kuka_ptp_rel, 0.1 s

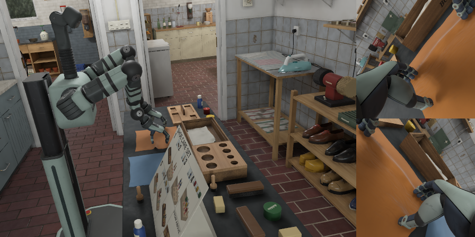R joints 117 -1 42 121 54 30 29, 439 -64 25, -1 0 -100, 100 -6 -1, 60, tips 12 3 105, 18 75 105, 4 76 105, -10 76 102. L joints 119 13 34 125 38 37 3, 452 116 27, 0 0 -100, -100 8 0, 60, tips 12 -3 105, 18 -76 105, 3 -75 105, -11 -76 102. Torso joints 703. Base. Camera 344 -1447 728, 14 91 -39, 98 -18 -8

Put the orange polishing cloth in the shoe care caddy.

R: PTP_REL {A1 -0.09, A2 -0.14, A3 0.02, A4 -0.05, A5 0.06, A6 0.03, A7 0.14}
R: GRIP(60.6)
L: PTP_REL {A1 -0.18, A2 -0.02, A3 -0.07, A4 -0.10, A5 -0.10, A6 0.13, A7 -0.08}
L: GRIP(60.0)
